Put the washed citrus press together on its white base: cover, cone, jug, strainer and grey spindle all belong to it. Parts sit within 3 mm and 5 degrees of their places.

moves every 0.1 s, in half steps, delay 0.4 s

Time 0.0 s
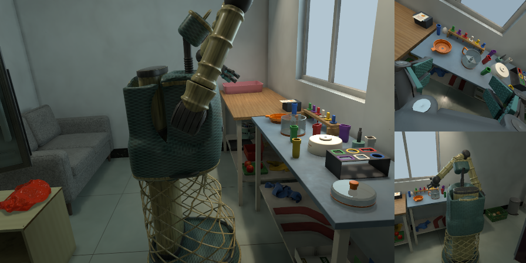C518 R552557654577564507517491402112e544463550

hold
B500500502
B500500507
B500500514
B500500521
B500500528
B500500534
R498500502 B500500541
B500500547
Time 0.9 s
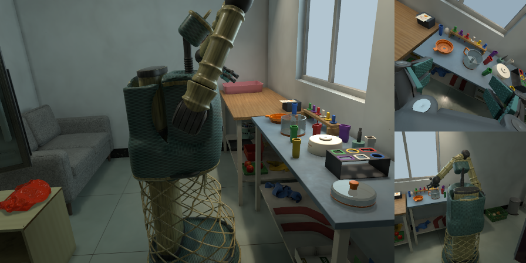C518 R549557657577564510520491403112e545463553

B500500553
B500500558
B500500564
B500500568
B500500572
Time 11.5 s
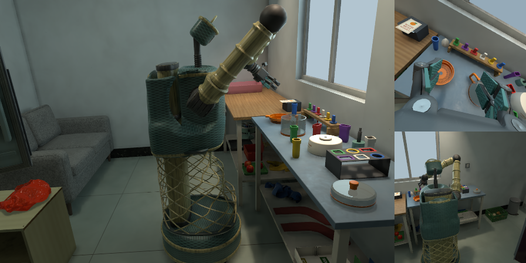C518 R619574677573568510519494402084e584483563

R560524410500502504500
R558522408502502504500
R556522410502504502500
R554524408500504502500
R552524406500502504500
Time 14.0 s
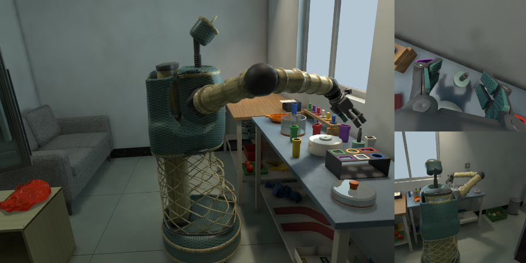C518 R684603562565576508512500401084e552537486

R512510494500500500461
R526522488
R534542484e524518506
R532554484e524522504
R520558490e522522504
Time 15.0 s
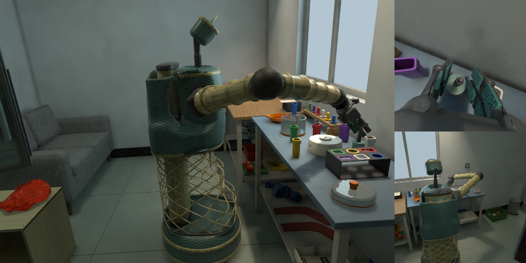C518 R691617559565576508512500401045e559542487

hold
hold
R500500500500500500460
R500500500500500500460
R500498502500500500460
R500498502500500500471
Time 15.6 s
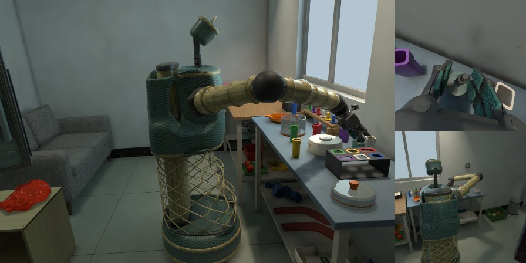C518 R691621559565576508512500401045e559543487

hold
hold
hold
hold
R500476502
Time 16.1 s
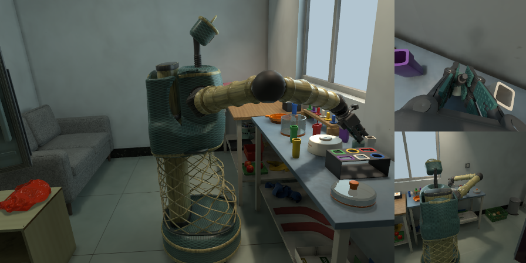C518 R691621559565576508512500401015e559543487

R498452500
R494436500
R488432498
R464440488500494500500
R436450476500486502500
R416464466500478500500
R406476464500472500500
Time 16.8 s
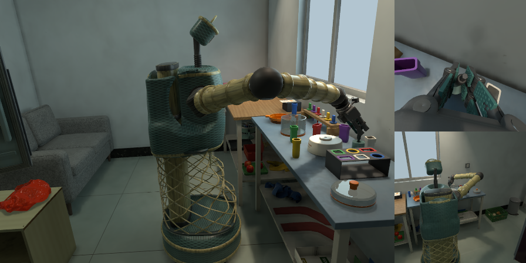C518 R690609558565576508512500401016e556539487

R400484464502470502500
R400484464502470502500
R406486466500472502500
R414488470500476502500
R430490474500484502500
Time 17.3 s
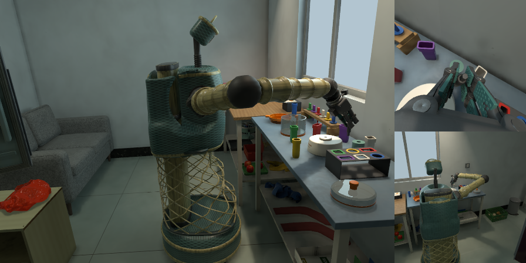C518 R668600550562576520531500405015e530548475

R448492480500492500500
R468496488500496500500
R484498494
R494500500
hold
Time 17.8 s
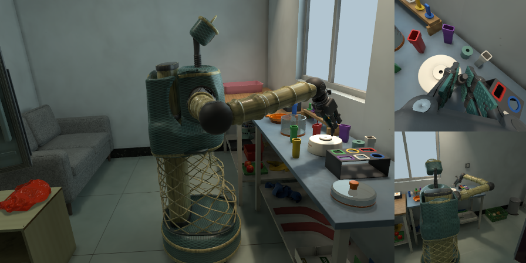C518 R647597542558576531547500412015e508566469

hold
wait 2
R506500524
R512502546
R516506564
R518510572
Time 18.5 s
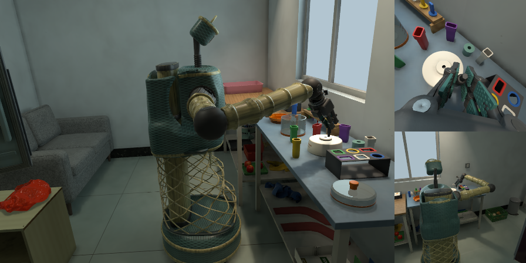C518 R645597542557576531548500412015e506568469

R514514562e548468512
R510524542
R504530520
R500530506
R500528502
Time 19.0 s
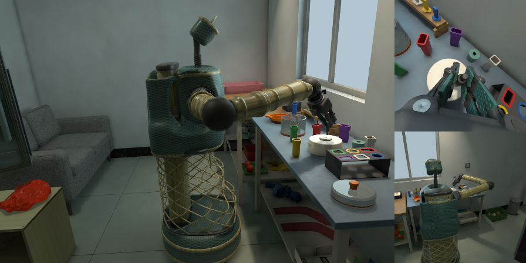C518 R649598555557576531548500412015e517558471

R500528500
R500518500
hold
hold
R500502502500500502532
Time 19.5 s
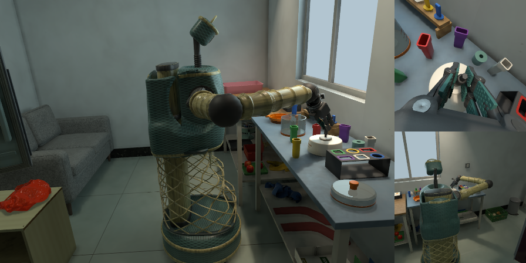C518 R650606559557576532548500412015e519558471

hold
R498500500
hold
R500498502
hold
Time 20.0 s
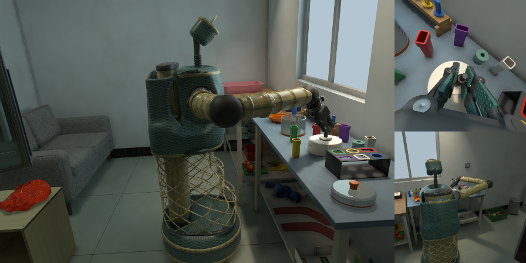C518 R650608559557576532548501412027e520558471

hold
hold
hold
hold
hold
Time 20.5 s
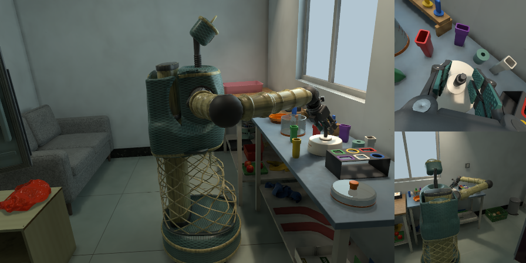C518 R650608559557576532548501412048e519558471

hold
hold
hold
hold
hold
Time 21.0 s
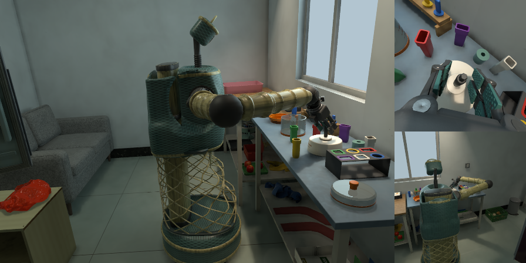C518 R650608559557576532548501412048e519558471

hold
hold
R488480494
R478458488
R466440484
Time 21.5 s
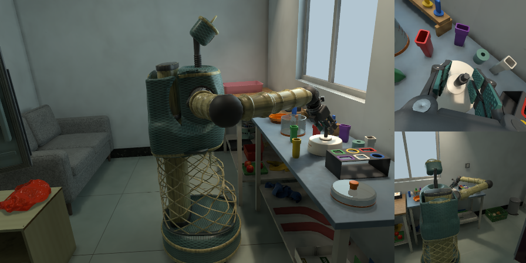C518 R650608559557576532548501412048e519558471

R464436484
R468444496
R472458514
R476478546498504502500
R480494576498510502500
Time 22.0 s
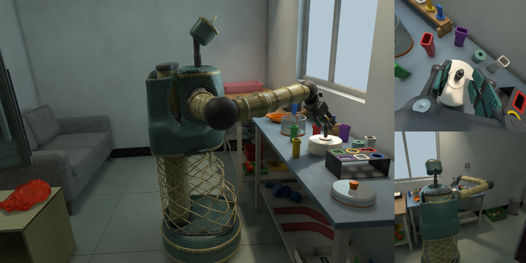C518 R645599556557576532548501412048e512562470

R486506594498516502500
R488516604498520502500
R488520606498522504500e594418538
R488522606498520504500
R490522608498520504500
